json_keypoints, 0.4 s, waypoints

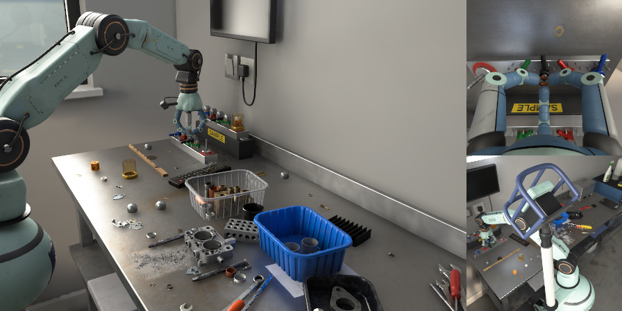R 564 251 57, 1 0 -100, 51 86 1, 15, tips 0 -16 132, 14 7 133, -13 7 133. Base. Camera -55 -1033 488, 49 80 -34, 85 -52 1
{"arm": {"points": [562.9, 250.4, 177.0, 555.2, 235.6, 56.9, 573.0, 265.7, 57.2], "thumb": [0.0, -16.2, 132.4], "index": [13.6, 7.1, 132.6], "middle": [-13.1, 7.1, 132.8]}, "base": [0.0, 0.0, 0.000]}

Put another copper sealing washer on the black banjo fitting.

{"arm": {"points": [563.1, 250.5, 168.3, 559.2, 242.1, 48.2, 569.4, 259.3, 48.3], "thumb": [0.0, -13.7, 130.9], "index": [8.4, 4.6, 129.3], "middle": [-8.3, 4.5, 129.5]}}
